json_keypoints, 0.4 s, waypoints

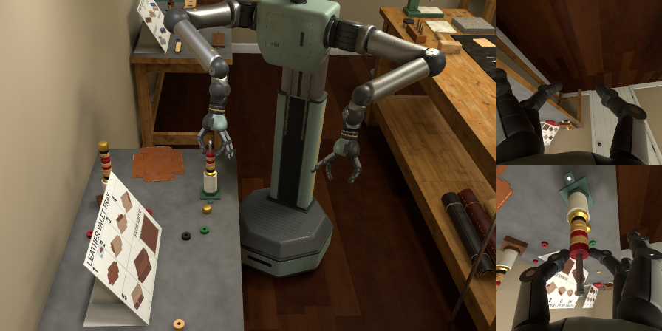R 609 -88 203, 41 6 -91, -17 99 -1, 27, tips 0 -24 144, 23 78 145, 0 22 146, -23 77 145. L 493 393 182, 39 7 -92, -16 99 1, 53, tips 0 36 145, 23 -102 129, 0 -35 147, -23 -102 129. Base. Camera 1978 719 1291, -73 -35 -59, -45 89 4
{"right": {"points": [560.2, -95.0, 312.8, 612.9, -111.0, 203.5, 605.0, -64.3, 203.1], "thumb": [0.0, -23.5, 144.5], "index": [23.0, 77.9, 144.9], "middle": [0.0, 21.6, 146.0], "ring": [-23.0, 77.2, 144.9]}, "left": {"points": [446.5, 384.1, 292.0, 487.6, 428.9, 182.3, 499.3, 356.5, 181.5], "thumb": [0.0, 36.2, 144.8], "index": [23.0, -102.4, 129.2], "middle": [0.0, -34.8, 146.5], "ring": [-23.0, -102.4, 129.0]}, "base": [0.0, 0.0, 0.000]}

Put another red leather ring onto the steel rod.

{"right": {"points": [541.8, -99.1, 315.4, 594.9, -116.3, 206.2, 585.8, -66.1, 205.8], "thumb": [0.0, -25.1, 144.6], "index": [23.0, 79.9, 143.9], "middle": [0.0, 24.0, 146.0], "ring": [-23.0, 79.1, 143.9]}, "left": {"points": [446.8, 383.9, 291.9, 487.9, 429.0, 182.1, 499.6, 356.2, 181.4], "thumb": [0.0, 36.6, 144.8], "index": [23.0, -101.7, 130.0], "middle": [0.0, -35.2, 146.6], "ring": [-23.0, -102.0, 129.5]}, "base": [0.1, 0.2, 0.000]}
